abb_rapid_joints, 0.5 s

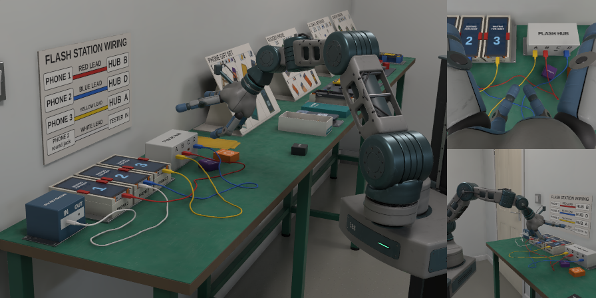R joints -42 133 36 74 -31 36 119, 310 -469 159, 40 -48 -79, -90 -2 -44, 125, tips 0 -126 136, 128 0 134, 0 18 157, -18 0 157. Torso joints 568. Base. Camera 1118 1113 645, -45 -84 -29, -89 46 3
MoveAbsJ [-41.6,133.5,35.6,73.7,-30.5,36.1,119.4], vmax, fine, tool0;
g_MoveTo 125.2;
Set_thumb [0.0,-126.4,135.6];
Set_index [127.8,0.0,134.4];
Set_middle [0.0,17.9,157.5];
Set_ring [-18.2,0.0,157.2];
Set_torso [567.6];
Set_base [0.0,0.0,0.0];

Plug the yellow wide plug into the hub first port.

Stop;
